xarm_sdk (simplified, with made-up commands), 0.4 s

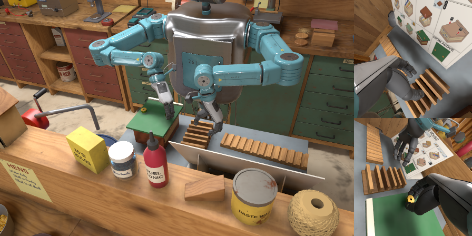R 437 -50 125, 0 0 -100, 78 62 1, 18, tips 15 32 123, 23 65 124, 6 65 125. L 464 112 116, -1 -45 -89, -3 -89 46, 49, tips 15 -15 124, 24 -78 125, 6 -79 125. Base. Camera 1220 353 835, -69 -32 -64, -37 93 -6
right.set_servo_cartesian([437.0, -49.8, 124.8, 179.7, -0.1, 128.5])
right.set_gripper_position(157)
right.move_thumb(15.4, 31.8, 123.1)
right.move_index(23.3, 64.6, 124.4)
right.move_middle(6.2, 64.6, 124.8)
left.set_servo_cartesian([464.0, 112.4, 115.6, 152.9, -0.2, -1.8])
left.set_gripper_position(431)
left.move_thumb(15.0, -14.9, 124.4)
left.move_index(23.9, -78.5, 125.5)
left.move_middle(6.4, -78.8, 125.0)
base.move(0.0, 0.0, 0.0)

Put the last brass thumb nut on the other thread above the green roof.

right.set_servo_cartesian([436.7, -49.4, 120.3, 179.6, -0.1, 128.5])
right.set_gripper_position(148)
right.move_thumb(15.4, 30.4, 123.2)
right.move_index(23.3, 65.3, 124.2)
right.move_middle(6.3, 65.3, 124.5)
left.set_servo_cartesian([463.9, 112.4, 115.4, 152.9, -0.2, -1.8])
left.move_thumb(14.9, -14.7, 124.7)
left.move_index(23.9, -78.4, 125.4)
left.move_middle(6.3, -78.9, 125.0)
